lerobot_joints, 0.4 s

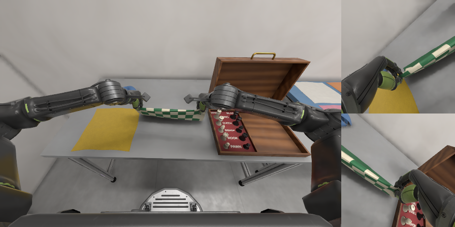R joints 77 47 -79 123 44 -86 76, 479 -147 117, 7 0 -100, 100 -2 7, 0, tips 15 43 123, 23 54 124, 6 54 124, -10 43 56, -22 42 51. L joints 85 50 -88 119 49 -73 69, 501 161 115, 7 0 -100, -99 10 -6, 0, tips 16 -42 123, 23 -55 125, 5 -53 123, -10 -43 56, -22 -42 51. Torso joints 345. Base. Head 0 49. Camera 101 0 531, 66 0 -75, 0 -100 0
{"right_j1.pos": 77.2, "right_j2.pos": 46.8, "right_j3.pos": -78.8, "right_j4.pos": 123.4, "right_j5.pos": 44.1, "right_j6.pos": -85.9, "right_j7.pos": 76.0, "right_grip.pos": 0, "right_thumb_x.pos": 15.5, "right_thumb_y.pos": 42.9, "right_thumb_z.pos": 122.5, "right_index_x.pos": 23.4, "right_index_y.pos": 54.4, "right_index_z.pos": 124.4, "right_middle_x.pos": 6.2, "right_middle_y.pos": 53.9, "right_middle_z.pos": 123.8, "right_ring_x.pos": -9.8, "right_ring_y.pos": 42.8, "right_ring_z.pos": 56.2, "right_little_x.pos": -22.0, "right_little_y.pos": 41.7, "right_little_z.pos": 50.8, "left_j1.pos": 84.7, "left_j2.pos": 50.3, "left_j3.pos": -87.6, "left_j4.pos": 118.7, "left_j5.pos": 48.6, "left_j6.pos": -73.1, "left_j7.pos": 68.5, "left_grip.pos": 0, "left_thumb_x.pos": 15.7, "left_thumb_y.pos": -42.5, "left_thumb_z.pos": 122.5, "left_index_x.pos": 23.3, "left_index_y.pos": -55.0, "left_index_z.pos": 124.7, "left_middle_x.pos": 5.1, "left_middle_y.pos": -52.7, "left_middle_z.pos": 123.4, "left_ring_x.pos": -10.2, "left_ring_y.pos": -43.2, "left_ring_z.pos": 56.0, "left_little_x.pos": -21.8, "left_little_y.pos": -41.7, "left_little_z.pos": 50.9, "t1.pos": 345.4, "forward.pos": 0.0, "left.pos": 0.0, "turn_left.pos": 0.0, "pan.pos": -0.1, "tilt.pos": 48.7}

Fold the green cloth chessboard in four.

{"right_j1.pos": 81.8, "right_j2.pos": 45.5, "right_j3.pos": -77.8, "right_j4.pos": 117.9, "right_j5.pos": 48.7, "right_j6.pos": -84.7, "right_j7.pos": 71.3, "right_grip.pos": 1, "right_thumb_x.pos": 17.4, "right_thumb_y.pos": 57.8, "right_thumb_z.pos": 116.3, "right_index_x.pos": 22.0, "right_index_y.pos": 47.1, "right_index_z.pos": 121.5, "right_middle_x.pos": 5.3, "right_middle_y.pos": 46.9, "right_middle_z.pos": 120.1, "right_ring_x.pos": -9.8, "right_ring_y.pos": 43.0, "right_ring_z.pos": 56.1, "right_little_x.pos": -21.7, "right_little_y.pos": 41.7, "right_little_z.pos": 50.7, "left_j1.pos": 88.4, "left_j2.pos": 48.2, "left_j3.pos": -86.2, "left_j4.pos": 114.9, "left_j5.pos": 52.8, "left_j6.pos": -75.3, "left_j7.pos": 67.2, "left_grip.pos": 0, "left_thumb_x.pos": 17.5, "left_thumb_y.pos": -57.3, "left_thumb_z.pos": 115.9, "left_index_x.pos": 22.0, "left_index_y.pos": -47.1, "left_index_z.pos": 121.6, "left_middle_x.pos": 5.1, "left_middle_y.pos": -46.6, "left_middle_z.pos": 120.2, "left_ring_x.pos": -10.7, "left_ring_y.pos": -42.7, "left_ring_z.pos": 55.5, "left_little_x.pos": -21.3, "left_little_y.pos": -41.2, "left_little_z.pos": 51.2, "t1.pos": 345.4, "forward.pos": 0.2, "left.pos": -0.1, "turn_left.pos": 0.0, "pan.pos": -0.1, "tilt.pos": 48.7}
